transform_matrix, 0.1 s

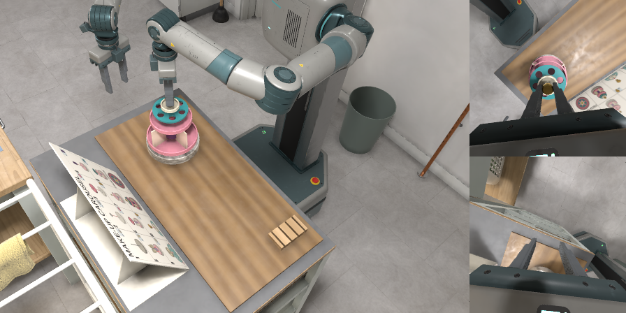R 687 -210 140, 0 0 -100, -96 -26 0, 60. L 625 31 232, 0 0 -100, 50 86 0, 28. Base. Camera 1101 864 1175, -42 -45 -79, -78 62 6
right matrix: 0.263 -0.965 0.001 0.687 -0.965 -0.263 0.000 -0.210 0.000 -0.001 -1.000 0.140; gripper: 0.060
left matrix: -0.865 0.503 0.000 0.625 0.503 0.865 0.000 0.031 0.000 0.000 -1.000 0.232; gripper: 0.028
base: 0.000 0.000 0.000

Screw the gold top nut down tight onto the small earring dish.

right matrix: 0.264 -0.965 0.001 0.687 -0.965 -0.264 0.000 -0.210 0.001 -0.001 -1.000 0.140
left matrix: -0.869 0.494 -0.001 0.625 0.494 0.869 0.001 0.030 0.002 0.000 -1.000 0.232; gripper: 0.045
